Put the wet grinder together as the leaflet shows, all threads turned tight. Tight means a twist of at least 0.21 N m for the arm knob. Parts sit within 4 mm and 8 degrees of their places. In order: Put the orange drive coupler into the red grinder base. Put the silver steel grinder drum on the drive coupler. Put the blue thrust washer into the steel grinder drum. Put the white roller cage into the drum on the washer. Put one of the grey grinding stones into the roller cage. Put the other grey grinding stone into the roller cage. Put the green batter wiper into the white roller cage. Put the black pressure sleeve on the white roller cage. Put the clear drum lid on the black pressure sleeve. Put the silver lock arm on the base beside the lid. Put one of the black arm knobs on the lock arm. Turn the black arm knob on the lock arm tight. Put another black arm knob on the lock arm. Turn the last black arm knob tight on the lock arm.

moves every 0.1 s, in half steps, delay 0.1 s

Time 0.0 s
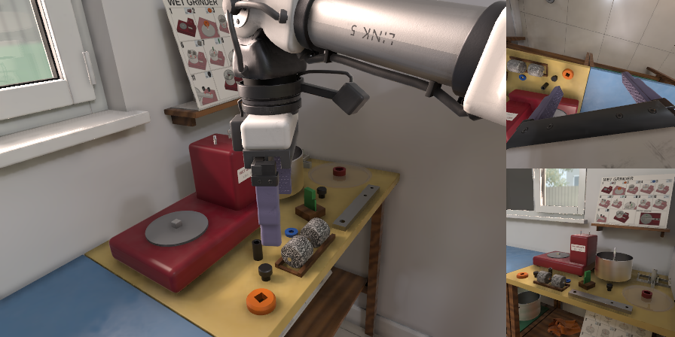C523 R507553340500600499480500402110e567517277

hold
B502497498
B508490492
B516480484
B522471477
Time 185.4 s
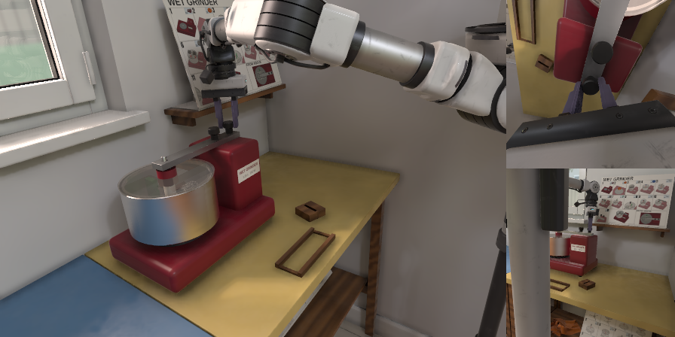C523 R482559468500600500402500518028e516500385

R500500500500604500500
R500500500500608500500
R500500500500608500500
R502500500500608500500
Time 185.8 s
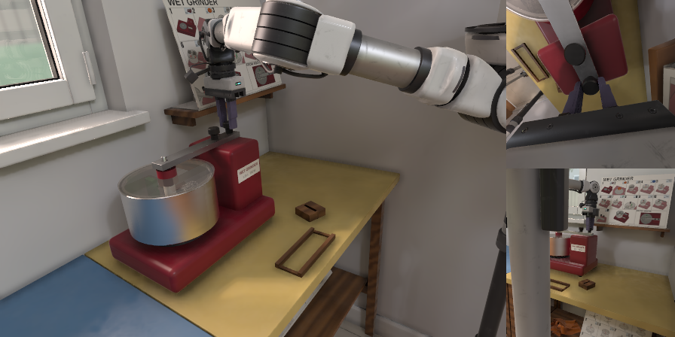C523 R482559468500600500439500579028e515503384

R502500500500608500500
R502500500500610502500
R502500500500610502500e492526501
R502500500500608500500
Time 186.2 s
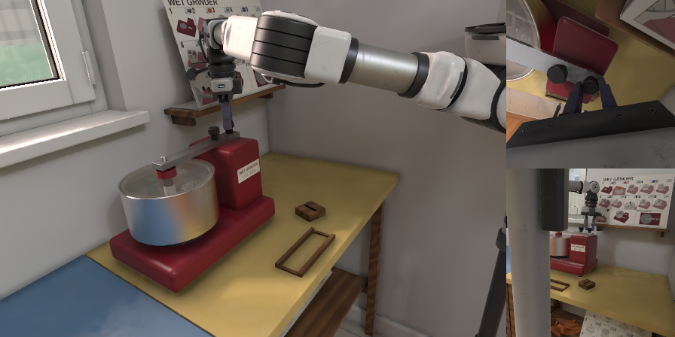C523 R482559468500600500513500599028e513507384

R502500500500608500500
R502500500500608500500
R502500500500608500500
R502500500500608500500
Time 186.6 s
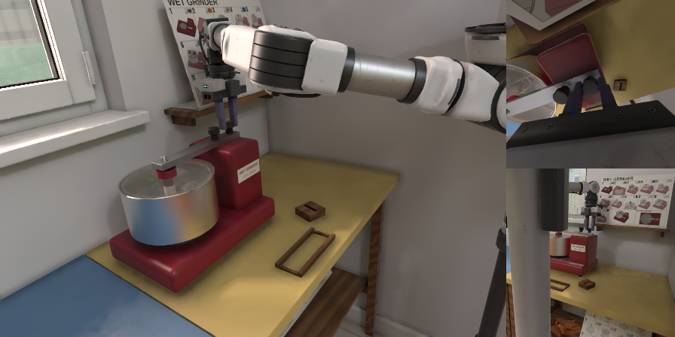C523 R482559468500600500579500562028e512512384

R502500500500608500500
R502500500500610502500
R502500500500610502500
R502500500500608502500
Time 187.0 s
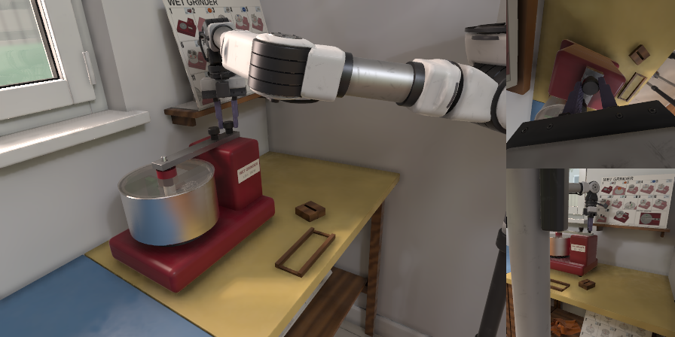C523 R482559468500600500599500488028e512514384

R502500500500608502500
R502500500500608502500
R502500500500608502500
R502500500500608502500
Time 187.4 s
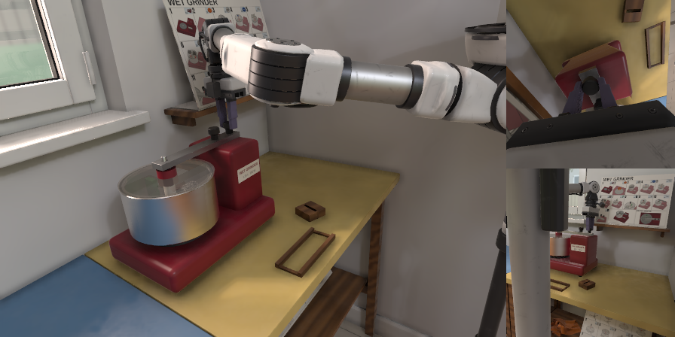C523 R482559468500600500562500422028e511516384

R502500500500610502500
R502500500500610500500
R502500500500608500500
R502500500500602500500
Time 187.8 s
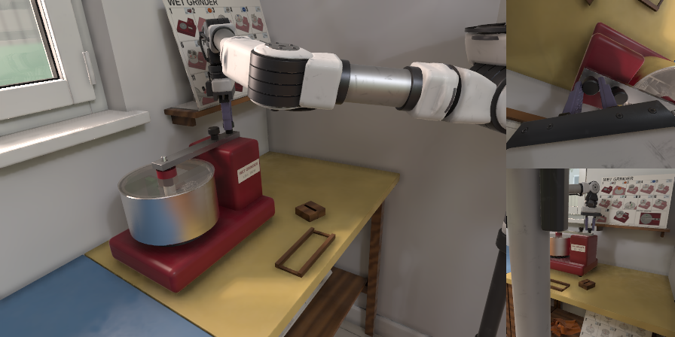C523 R482559468500600500489500401028e511518385

R500500500500566500500
R500500502500528500500
hold
hold
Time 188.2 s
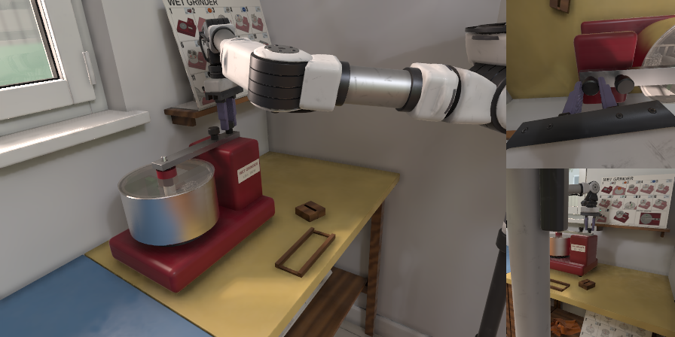C523 R482559468500600500453500412029e511519385

R500500502500502502511
hold
hold
R500500500500502500500
hold
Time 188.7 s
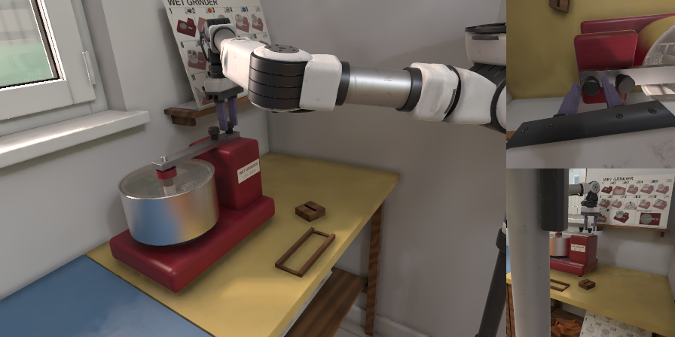C523 R482559469500600500452500412039e511519385

hold
hold
R500480500
R502458498500500500540e508460499
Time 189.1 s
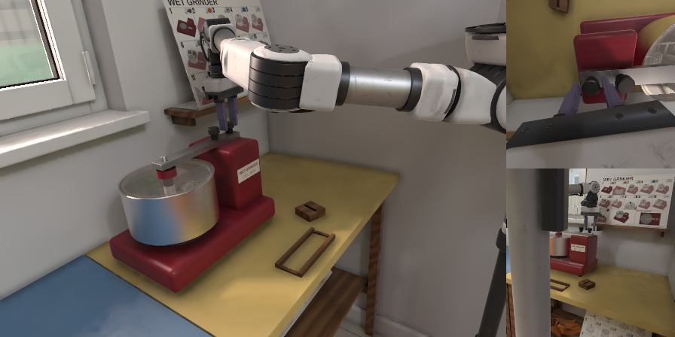C523 R482559468500600500452500412039e511519385

R521444490500500500540e511450487
R543446476500500500540
R564458462500500500540
R575472451500500500540
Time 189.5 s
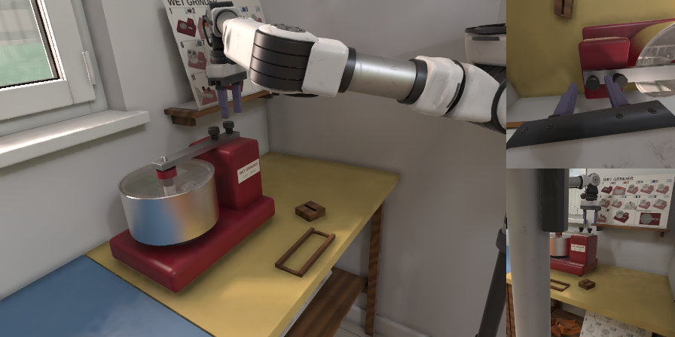C523 R486550466500600500452500412058e513511382

R579482447500500498538
R573486449
R556492459
R539496472
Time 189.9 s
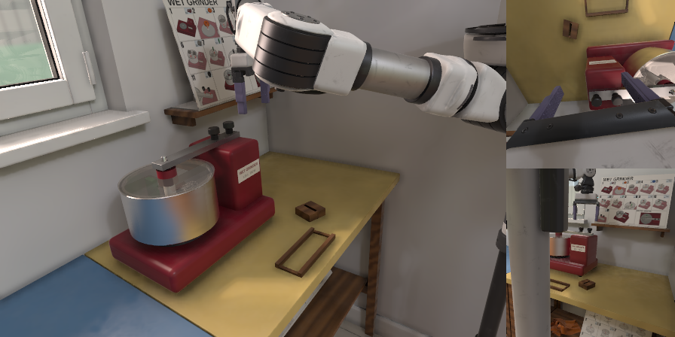C523 R502545456499600500452500412110e515508369

R519498486
hold
hold
hold
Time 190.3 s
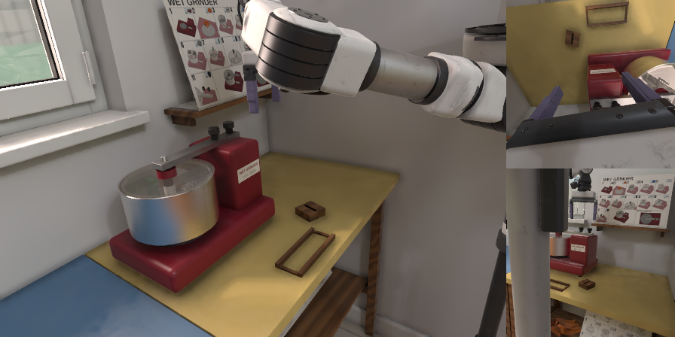C523 R507544452500600500452500412110e516508365

hold
hold
hold
hold
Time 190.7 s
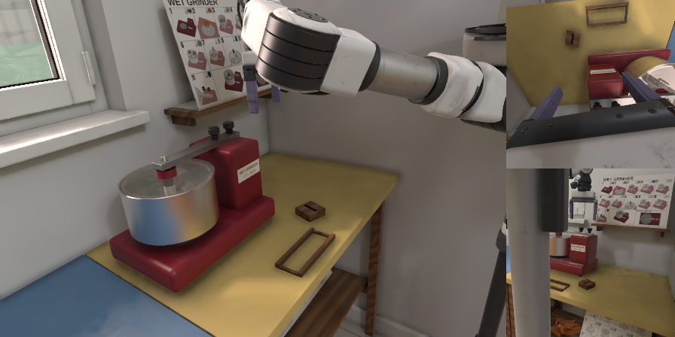C523 R507544452500600500452500412110e516508365

hold
hold
hold
hold
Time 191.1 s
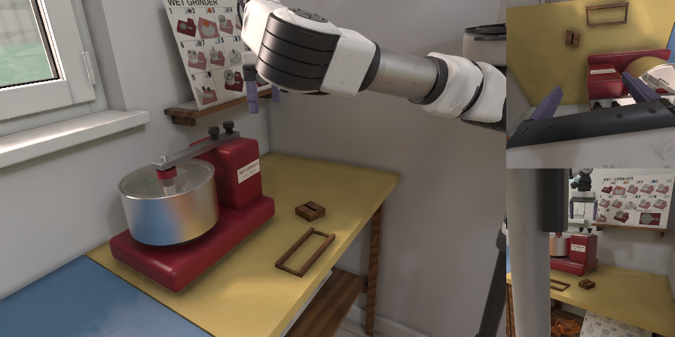C523 R507544452500600500452500412110e516508365

done
